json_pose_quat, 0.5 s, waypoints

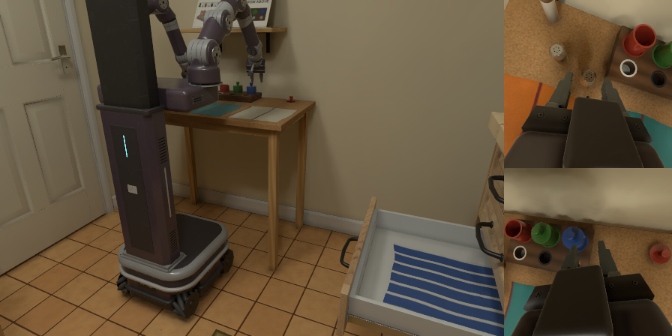R 644 -130 896, 60 22 -77, 33 -94 -1, 38. L 531 176 856, 64 11 -76, 17 -99 0, 57. Base. Camera -1068 -939 1167, 83 41 -38, 44 -90 -2
{"right": {"position": [0.644, -0.130, 0.896], "rotation": [0.063, -0.926, -0.158, -0.336], "gripper": 0.038}, "left": {"position": [0.531, 0.176, 0.856], "rotation": [0.029, -0.934, -0.080, -0.347], "gripper": 0.057}, "base": [0.000, 0.000, 0.000]}

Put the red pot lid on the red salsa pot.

{"right": {"position": [0.638, -0.228, 0.874], "rotation": [0.033, -0.936, -0.090, -0.339]}, "left": {"position": [0.545, 0.179, 0.841], "rotation": [0.030, -0.934, -0.079, -0.347]}}
